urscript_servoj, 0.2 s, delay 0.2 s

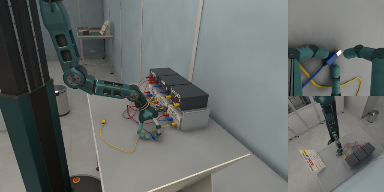R joints -21 3 76 3 -42 114, 483 68 12, 42 -43 -80, -35 -89 30, 36, tips 0 -26 136, 22 13 136, -23 13 137. Torso joints 827. Base. Camera 590 -701 596, -19 88 -42, 97 23 3
servoj([-0.3585, 0.0477, 1.3252, 0.0479, -0.7374, 1.9845])
rq_move(193)
set_thumb([0.000, -0.026, 0.136])
set_index([0.022, 0.013, 0.136])
set_middle([-0.023, 0.013, 0.137])
set_torso([0.827])
set_base([0.000, 0.000, 0.0000])

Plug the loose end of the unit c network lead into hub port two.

servoj([-0.3356, 0.0292, 1.3648, 0.0652, -0.7599, 1.9537])
set_thumb([0.000, -0.027, 0.136])
set_index([0.022, 0.012, 0.136])
set_middle([-0.024, 0.014, 0.136])
